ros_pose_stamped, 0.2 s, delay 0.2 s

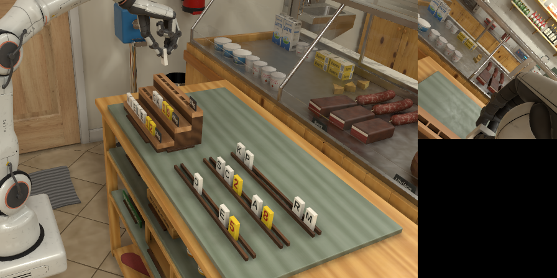R 612 265 298, 20 -10 -97, 98 5 20, 7, tips 22 52 176, 33 80 177, 9 80 177, -15 60 79, -31 59 72. Base. Camera 86 -1033 784, 42 75 -51, 89 -45 6
pose: {position: {x: 0.6116, y: 0.2654, z: 0.2977}, orientation: {x: 0.690, y: 0.715, z: 0.033, w: 0.108}}
gripper: {position: 0.0068}
thumb: {thumb_x: 0.0217, thumb_y: 0.0517, thumb_z: 0.1759}
index: {index_x: 0.0328, index_y: 0.0801, index_z: 0.1774}
middle: {middle_x: 0.0087, middle_y: 0.0796, middle_z: 0.1770}
ring: {ring_x: -0.0146, ring_y: 0.0603, ring_z: 0.0795}
little: {little_x: -0.0311, little_y: 0.0592, little_z: 0.0720}
base: {forward: 0.0000, left: 0.0000, turn_left: 0.000}

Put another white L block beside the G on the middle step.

pose: {position: {x: 0.5935, y: 0.3257, z: 0.2353}, orientation: {x: 0.688, y: 0.717, z: 0.027, w: 0.106}}
gripper: {position: 0.0000}
thumb: {thumb_x: 0.0236, thumb_y: 0.0680, thumb_z: 0.1708}
index: {index_x: 0.0319, index_y: 0.0724, index_z: 0.1746}
middle: {middle_x: 0.0080, middle_y: 0.0728, middle_z: 0.1741}
ring: {ring_x: -0.0149, ring_y: 0.0608, ring_z: 0.0791}
little: {little_x: -0.0305, little_y: 0.0591, little_z: 0.0719}
